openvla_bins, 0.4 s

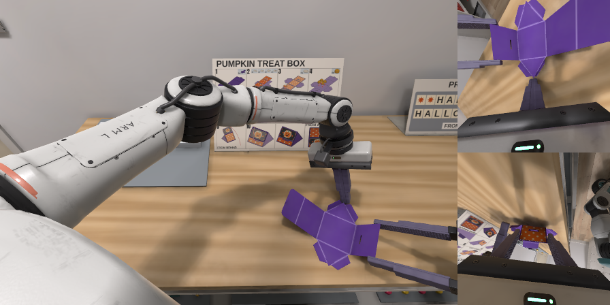R 324 195 458, -65 7 76, -49 73 -48, 75. L 314 120 569, 37 81 46, -78 0 62, 0. Base. Head 31 43. Camera 505, 0 -73 -68

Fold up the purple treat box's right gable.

129 127 131 115 123 134 140 115 130 100 128 128 128 1 128 128 128 128 128
